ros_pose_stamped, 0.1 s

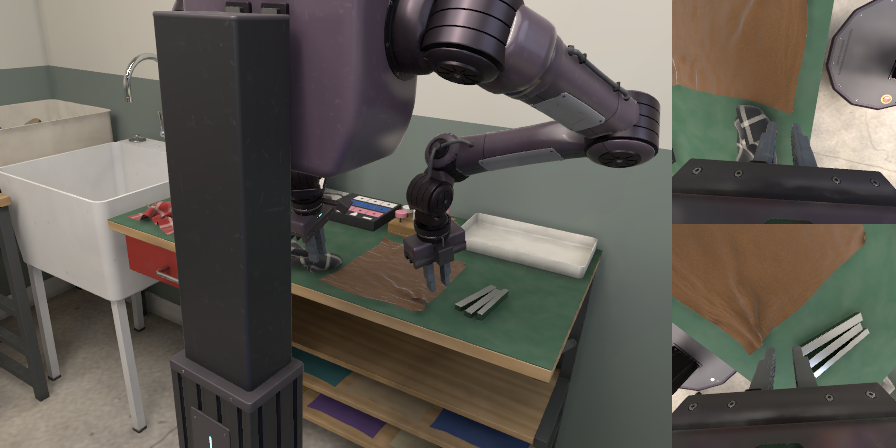R 351 -98 884, 28 -4 -96, 79 -55 26, 21. L 293 163 892, 28 1 -96, -96 -5 -28, 18. Base. Camera -565 -488 1404, 76 53 -38, 58 -81 2
right_pose: {position: {x: 0.3510, y: -0.0984, z: 0.8839}, orientation: {x: 0.873, y: 0.466, z: 0.118, w: 0.085}}
right_gripper: {position: 0.0209}
left_pose: {position: {x: 0.2927, y: 0.1631, z: 0.8921}, orientation: {x: -0.717, y: 0.683, z: -0.097, w: 0.101}}
left_gripper: {position: 0.0179}
base: {forward: 0.0000, left: 0.0000, turn_left: 0.000}

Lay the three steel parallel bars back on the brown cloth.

right_pose: {position: {x: 0.3616, y: -0.1120, z: 0.8813}, orientation: {x: 0.906, y: 0.403, z: 0.102, w: 0.077}}
right_gripper: {position: 0.0239}
left_pose: {position: {x: 0.2939, y: 0.1691, z: 0.8927}, orientation: {x: -0.720, y: 0.683, z: -0.081, w: 0.088}}
base: {forward: -0.0001, left: -0.0002, turn_left: 0.000}
